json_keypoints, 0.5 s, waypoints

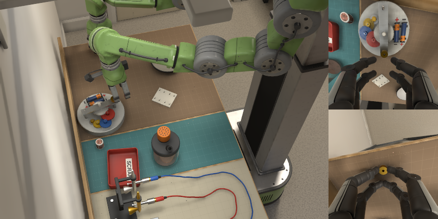R 532 -275 17, 2 9 -100, -98 17 0, 14, tips 18 -15 146, 18 15 146, -18 4 145, -18 -7 145. L 519 6 112, -8 -1 -100, 13 -99 0, 31, tips 18 24 147, 18 -23 147, -18 -24 147, -18 23 147. Base. Camera 616 910 1347, -15 -54 -83, -97 26 1
{"right": {"points": [529.5, -285.5, 136.2, 548.3, -277.8, 16.7, 514.9, -271.8, 16.7], "thumb": [18.4, -14.8, 146.4], "index": [18.4, 15.2, 146.3], "middle": [-18.4, 4.2, 145.3], "ring": [-18.4, -6.6, 145.4]}, "left": {"points": [529.6, 6.8, 231.5, 522.7, -19.5, 111.9, 516.3, 30.9, 112.0], "thumb": [18.4, 23.9, 146.7], "index": [18.4, -23.0, 146.5], "middle": [-18.4, -23.5, 146.7], "ring": [-18.4, 23.0, 146.6]}, "base": [0.0, 0.0, 0.000]}

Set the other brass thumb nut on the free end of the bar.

{"right": {"points": [529.7, -285.5, 136.2, 541.9, -276.7, 16.7, 521.7, -273.1, 16.7], "thumb": [18.3, -2.1, 141.6], "index": [18.4, -3.5, 138.4], "middle": [-18.4, -10.7, 137.5], "ring": [-18.4, 8.6, 138.2]}, "left": {"points": [533.9, 4.2, 201.8, 527.0, -22.2, 82.2, 520.6, 28.5, 82.2], "thumb": [18.4, 23.8, 146.7], "index": [18.4, -23.9, 146.9], "middle": [-18.4, -23.8, 146.8], "ring": [-18.4, 23.9, 146.9]}, "base": [-0.1, -0.1, 0.000]}
